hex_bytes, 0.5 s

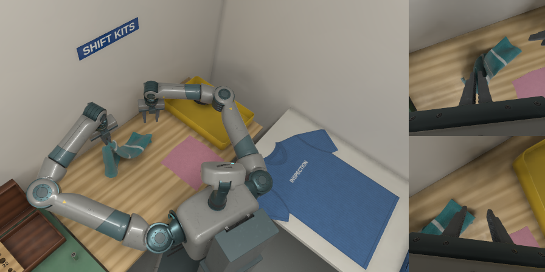R -138 1339 1082, -5 99 11, 97 2 23, 52. L -309 1226 844, 2 98 19, 78 -13 61, 6. Base. Camera 2253, 9 80 59, 99 -11 0

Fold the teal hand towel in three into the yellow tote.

6EA4F0A007E16FC61E972802801802800800800F26800800800
